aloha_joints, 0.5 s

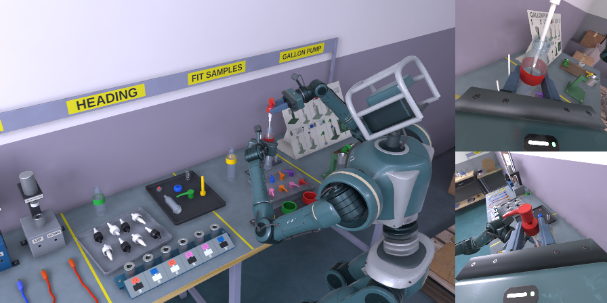R joints 63 38 -32 107 80 -63 -2, 543 -85 357, 53 78 -33, 82 -57 0, 30. L joints 44 10 -35 93 -109 53 -30, 545 -87 205, 33 -91 -24, -94 -34 0, 40. Torso joints 347. Base. Camera -304 1161 1052, 56 -65 -51, -75 -66 0
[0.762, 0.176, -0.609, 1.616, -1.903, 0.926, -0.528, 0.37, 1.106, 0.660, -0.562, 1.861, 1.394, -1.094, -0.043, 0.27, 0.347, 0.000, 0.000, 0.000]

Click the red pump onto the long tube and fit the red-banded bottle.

[0.762, 0.176, -0.609, 1.617, -1.904, 0.926, -0.528, 0.28, 1.008, 0.681, -0.568, 1.893, 1.371, -1.032, -0.081, 0.00, 0.347, 0.000, 0.000, 0.000]
